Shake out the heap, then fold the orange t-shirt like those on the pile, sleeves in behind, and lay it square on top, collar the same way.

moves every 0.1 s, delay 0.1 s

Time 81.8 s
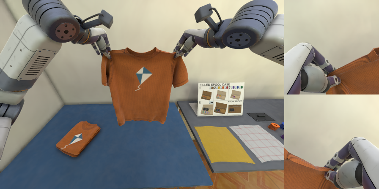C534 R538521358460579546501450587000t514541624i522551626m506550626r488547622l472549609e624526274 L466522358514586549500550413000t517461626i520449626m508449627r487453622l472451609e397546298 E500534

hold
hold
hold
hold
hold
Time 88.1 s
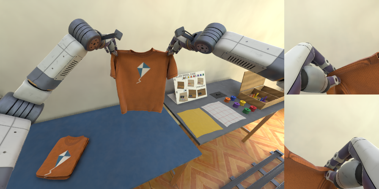C534 R538526391464575556500440580000t514541624i522551626m506550626r488547622l472549609e613529289 L467527392515579559500560420000t517461626i520449626m508449627r487453622l472451609e405552303 E500534

R500513541505501499500e480510519 L500512541505500500500
R500515544506501499500e478510519 L500515544506500500500
R500519548506501500500 L500518548506500500500
R501522550506501500500 L500522550506499500500
R501526549506500500500 L500526549506499500500
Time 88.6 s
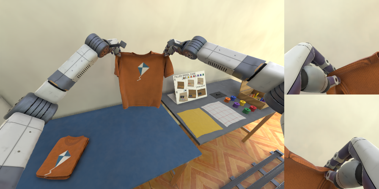C534 R539533413466570563500433574000t514540624i522551626m506550626r488547622l472549609e602534299 L467533413514574566499567425000t517461626i520449626m508449627r487453622l472451609e413556307 E500534

R501528544506500500500 L500529543506500500500
R500531532506500500500 L500531532506500499500e517511504
R500533519505501500500 L500533519506500499500
R500537503 L499537502
R500541490 L500541488502500500500
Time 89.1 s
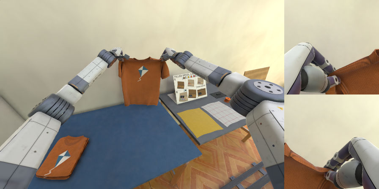C534 R539547431466564569500427568000t514540624i522551626m506550626r488547622l472549609e589545307 L467547432514567572500573432000t517461626i520449626m508449627r487453622l472451609e423560310 E500534

R501541480 L500540479
R501536475 L500537474
R501530469 L500530469499500500500
R500527465 L500527465e476525482
R500524463499499500500 L500524464
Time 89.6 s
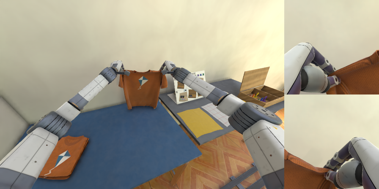C534 R539566422467563570500426567000t514540624i522551626m506550626r488547622l472549609e598566303 L467566422514566573500574433000t517461626i520449626m508449627r487453622l472451609e415577305 E500534

R500523465e522520481 L500524465499500500500
R500524468e519520481 L500524468
R499525470e516520482 L500524471
R499525472 L500525473
R500524473 L500524473
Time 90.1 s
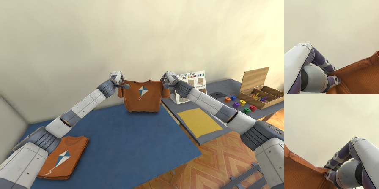C534 R539578406466564569500427568000t514540624i522551626m506550626r488547622l472549609e608578293 L467578406514567573500574432000t517461626i520449626m508449627r487453622l472451609e406589296 E500534

R500524474 L500523474
R500522475 L500522475
R500523476 L500523476
R500521478 L500522478
R500515486 L500515485e494506489
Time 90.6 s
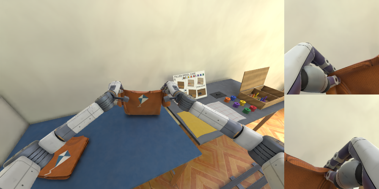C534 R539589393466564569500427568000t514540624i522551626m506550626r488547622l472549609e613587285 L467589393514567573500573432000t517461626i520449626m508449627r487453622l472451609e401598287 E500534

hold
R500501500
hold
hold
hold
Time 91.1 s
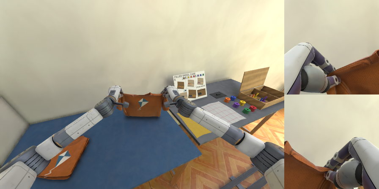C534 R539593389466564569500427568000t514540624i522551626m506550626r488547622l472549609e614590282 L466593389514567573500573432000t517461626i520449626m508449627r487453622l472451609e399600284 E500534

hold
hold
hold
hold
hold
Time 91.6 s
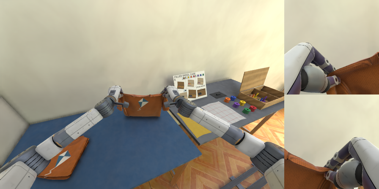C534 R538593389466564569500427568000t514540624i522551626m506550626r488547622l472549609e614590282 L467593389514567573500573432000t517461626i520449626m508449627r487453622l472451609e399600284 E500534

hold
hold
hold
hold
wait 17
R500507492 L500507493
